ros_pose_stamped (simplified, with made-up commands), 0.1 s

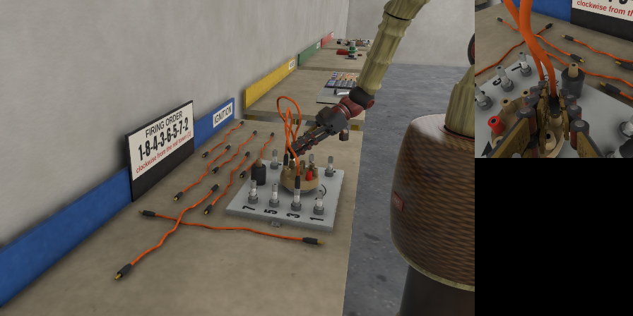R 416 -296 138, 80 30 -52, 35 -94 -1, 13. Base. Camera 626 872 572, -2 -93 -37, -100 2 1
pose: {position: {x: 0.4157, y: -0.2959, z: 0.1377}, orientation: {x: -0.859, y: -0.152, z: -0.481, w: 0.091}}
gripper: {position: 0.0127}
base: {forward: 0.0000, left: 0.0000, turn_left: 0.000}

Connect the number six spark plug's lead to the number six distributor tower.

pose: {position: {x: 0.4156, y: -0.2956, z: 0.1341}, orientation: {x: -0.860, y: -0.151, z: -0.478, w: 0.091}}
gripper: {position: 0.0002}
base: {forward: 0.0002, left: 0.0000, turn_left: 0.000}
